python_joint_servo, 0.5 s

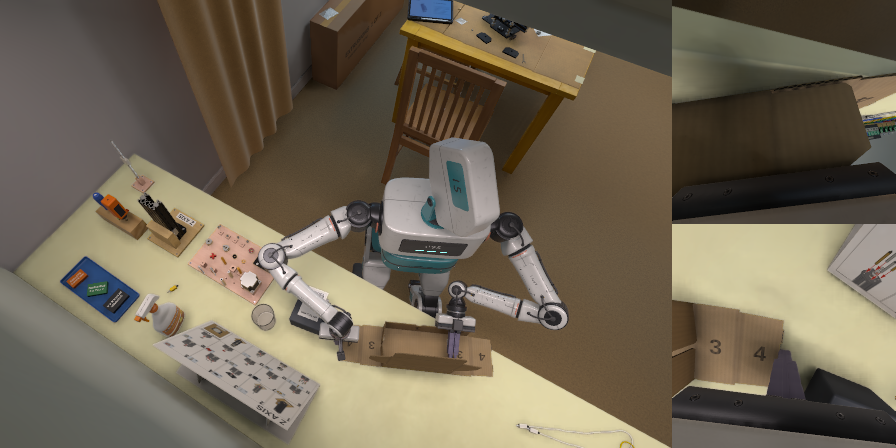R joints 76 62 -85 117 -100 87 56, 394 -277 737, 0 -1 -100, -2 -100 1, 0. L joints 72 34 -123 135 -12 -100 114, 440 125 755, 90 -3 -43, 3 100 -1, 2. Torso joints 233. Base. Camera 699 -278 2233, -46 -3 -89, -8 100 1
right.servo_j([1.326, 1.087, -1.491, 2.043, -1.739, 1.516, 0.980])
right.gripper.move(0.000)
left.servo_j([1.250, 0.598, -2.140, 2.355, -0.217, -1.747, 1.994])
left.gripper.move(0.002)
torso.move(0.233)
base.move(0.000, 0.000, 0.000)

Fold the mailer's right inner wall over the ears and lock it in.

right.servo_j([1.431, 0.983, -1.430, 2.063, -1.623, 1.632, 1.089])
left.servo_j([1.237, 0.584, -2.149, 2.329, -0.236, -1.753, 2.002])
left.gripper.move(0.000)
